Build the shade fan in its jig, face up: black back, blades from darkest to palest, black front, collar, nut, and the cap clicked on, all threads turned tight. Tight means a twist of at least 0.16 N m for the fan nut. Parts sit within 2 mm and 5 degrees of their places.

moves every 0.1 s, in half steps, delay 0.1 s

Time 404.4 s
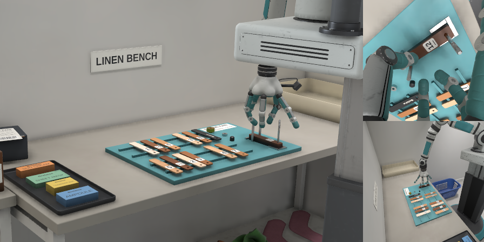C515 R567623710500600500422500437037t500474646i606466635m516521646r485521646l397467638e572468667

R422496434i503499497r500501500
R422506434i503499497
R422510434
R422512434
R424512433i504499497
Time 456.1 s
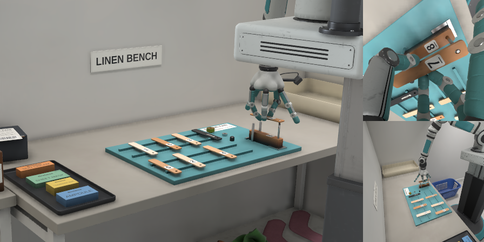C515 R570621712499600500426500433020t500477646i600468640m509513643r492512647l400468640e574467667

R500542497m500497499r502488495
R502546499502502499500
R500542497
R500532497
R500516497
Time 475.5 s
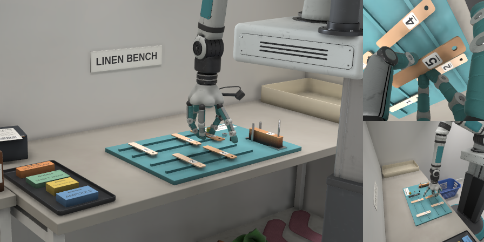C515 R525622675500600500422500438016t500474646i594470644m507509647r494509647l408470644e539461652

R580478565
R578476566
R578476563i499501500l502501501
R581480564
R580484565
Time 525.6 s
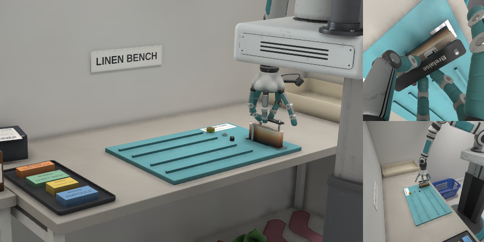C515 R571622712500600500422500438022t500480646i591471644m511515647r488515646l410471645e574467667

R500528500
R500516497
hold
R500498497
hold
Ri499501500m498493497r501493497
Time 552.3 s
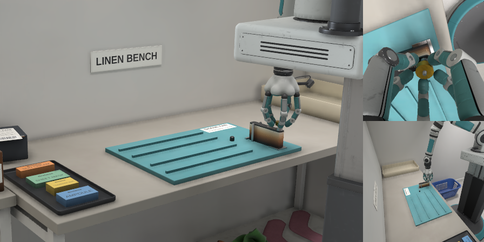C515 R580621703499600500460500408033t500475647i523492647m515520647r485520647l477492647e581463666

R500498497500464500500
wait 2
Rt500501500i499500500r501499500l501500500
Rt500504500i496501500m498497500r503496500l504501500
Rt500505500i495502500m497496500r504495500l505502500
Rt500505500i495502500m497496500r504495500l505502500
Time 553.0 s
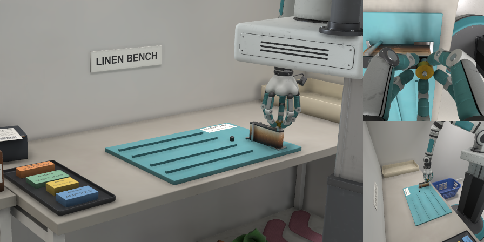C515 R580621702499600500475500403032t500476647i522493647m514520647r486519647l477492647e580463666

Rt500505500m497496500r504495500l505502500
Rt500505500i500500499m500500499r501499499l505502500
Rt500500499i500500499m500500499r501499499l503501500
Rt500504498i492503497m496494497r505494496l505502497
Rt500505497i490503496m494491496r506491496l507502496
Rm494492496l506502496
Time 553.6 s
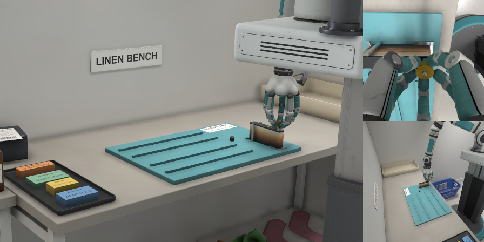C515 R580621703499600500475500403024t500481647i520494647m513517647r489515647l483494647e580463666

Ri491503496
R502498499500526500500r505493496
R502498499500570500500
R500498497500598500500m496493497
R500498497500604500500
R500498497500604500500t500507497i490504495m494492496r506491495l508503496
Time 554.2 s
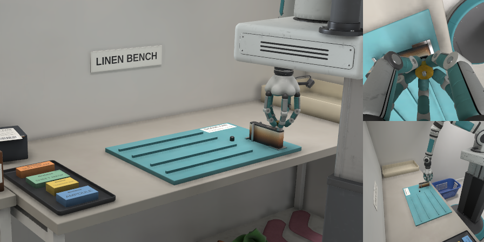C515 R580621703499600500436500423022t500481647i519493647m512517647r490515648l483494647e581463666

R500498497500606500500t500507496i489505494m494491495r507491494l509504495
R500498497499606498500
R500498497499606498500
R500498497500606500500r506490494l509503495
R500498497500606500500
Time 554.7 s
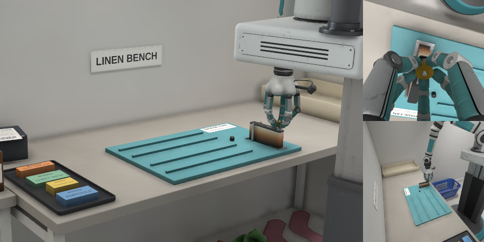C515 R580621702500600500402500521022t500481646i519493647m512516647r490515647l483495647e580463666

R500498497500604500500
R500498497500604500500
R500498497500606500500
R502496499500606500500
R500496500500606500500
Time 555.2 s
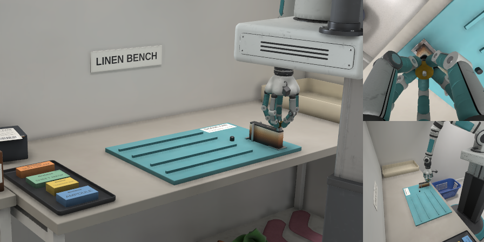C515 R580621702500600500464500593022t500481646i519493647m512516647r490514647l483494646e581463666

R499498498500606500500
R499498498500604500500
R500498497500604500500
R502498499500606500500
R499498498500606500500
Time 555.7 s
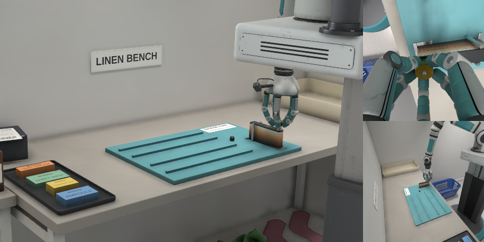C515 R580621702500600500550500587022t500481646i519493647m512516647r490514647l483494646e581463666

R499498498500606500500
R500498500500606500500
R500498500500606500500
R500498500500604500500
R499498498500604500500
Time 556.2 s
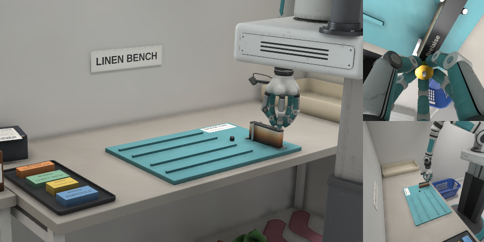C515 R580621702500600500600500495022t500481646i519493647m512516647r490514647l483494646e581463666

R500498497500606500500
R500498497500606500500
R502498499500606500500
R500496497500606500500i490506495r506491495
R500496497500592500500
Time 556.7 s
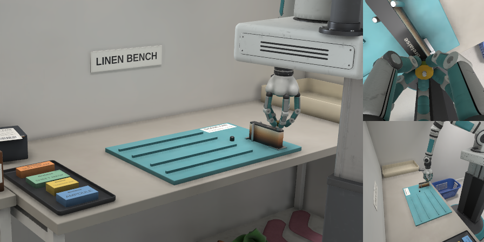C515 R580621702499600500551500414022t500481646i519493647m512516647r490514647l483494646e581464666

R500496497500552500500
Rt501507497i490505495m495492496r505491495l508503496
Rt501505498i492505496m496494497r504493496l506502497
hold
hold
R500500497r503494497l505502498
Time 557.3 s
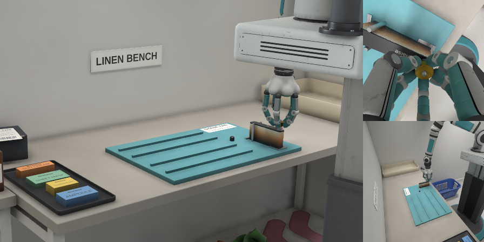C515 R580621702499600500520500402022t500481647i519494647m512516647r489514647l483494647e581463666

Rt500502499i497502499m498497499r502497499l502501499
Rt500499500i500499500m501500500r501500500l500500499
R502498499500494500500i501500500r500501500l499500500
R502498499502458499500t500499500i501500500m501501500
R500498497502416499500t500499500i501500500r499501500l499500500
R500498497500398500500t500498500i502499500m501502500r499501500l498500500
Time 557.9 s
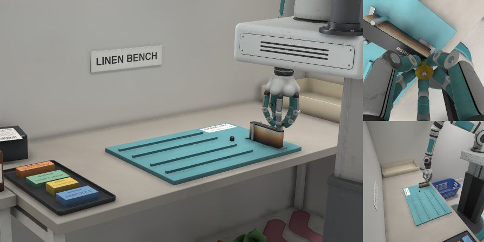C515 R580621702500600500550500413026t500479647i521493648m513518647r488516648l481493647e580463666

R500498497500396500500t500496499i504498499m502503499r497504499l496499499
R502498499501394502500t500497500
R499498498501394502500i502499500m501502500
R500498497500396500500m500501500r499502500
R500498497500396500500i499500500
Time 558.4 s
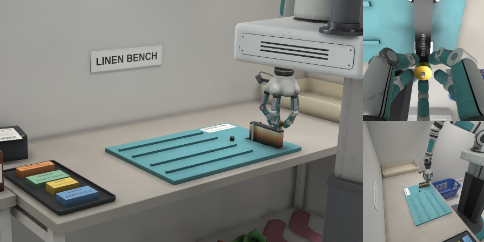C515 R580621702500600500599500484033t500476647i525492647m515520647r486519647l478492646e581463666

R502498499500394500500m500499500
R502498499500394500500m500499500
R500498497500394500500
R500500497500396500500i499501500
R500498497500396500500
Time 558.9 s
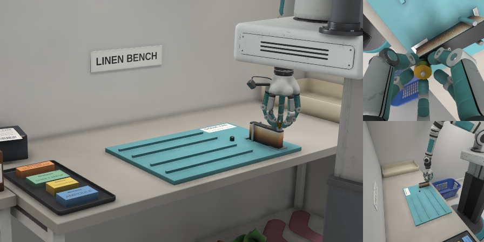C515 R580621702500600500559500580033t500475647i524492647m515520647r485520647l477492646e580464666

R499498498500394500500
R500498497500394500500
R500498497501396502500
R500498497501396502500
R500498497500394500500
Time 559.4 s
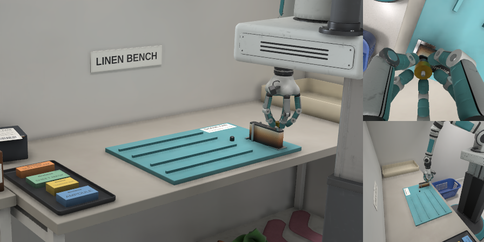C515 R580621702500600500475500597033t500475647i523493647m515520647r485520647l477492646e580464666

R500498497500394500500
R500498500500394500500
R502498499500396500500
R500498497500396500500
R500498497502394499500
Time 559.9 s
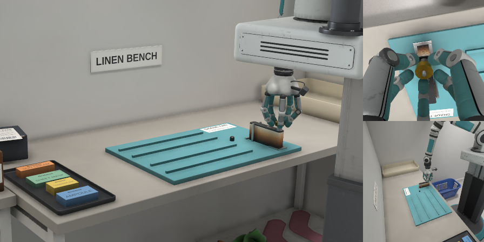C515 R580621702500600499403500522033t500475647i523493647m515520647r485520647l477492646e580464666

R500498497503394500500
R500498497501396502500
R500498497500396500500
R500498497500394500500
R500498497500394500500
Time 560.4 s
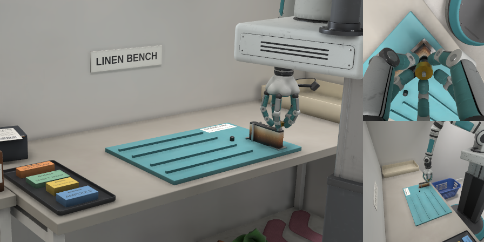C515 R580621702500600500422500438033t500475647i523493647m515520647r485520647l477492646e580463666

R502498499500396500500
R500498500500422500500
R500498497501464502500
hold
R500498497
